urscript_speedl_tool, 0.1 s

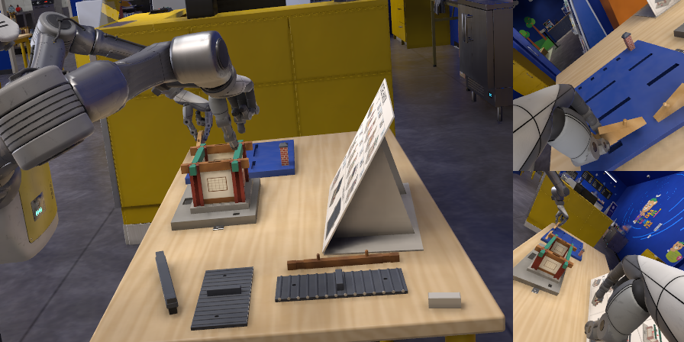R -68 297 1307, 9 96 26, 29 -28 91, 24, tips 14 23 134, 17 79 135, 7 47 80, -11 43 71. L -218 478 2130, 0 100 0, -100 0 5, 0, tips 16 -38 134, 18 -59 135, 7 -48 69, -11 -45 61. Base. Camera 536, -3 27 96, 99 11 0

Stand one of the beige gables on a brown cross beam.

speedl(in_tool([0.000, 0.000, 0.000, 0.00, 0.00, 0.00]), a=5) # right
rq_move(196) # right
set_thumb([0.000, 0.000, 0.000]) # right
set_index([0.000, 0.000, 0.000]) # right
set_middle([0.000, 0.000, 0.000]) # right
set_ring([0.000, 0.000, 0.000]) # right
speedl(in_tool([0.127, -0.030, -0.066, -0.01, 0.01, 0.40]), a=5) # left
rq_move(255) # left
set_thumb([0.000, 0.000, 0.000]) # left
set_index([0.000, 0.000, 0.000]) # left
set_middle([0.000, 0.000, 0.000]) # left
set_ring([0.000, 0.000, 0.000]) # left
set_base([0.000, 0.000, 0.00])
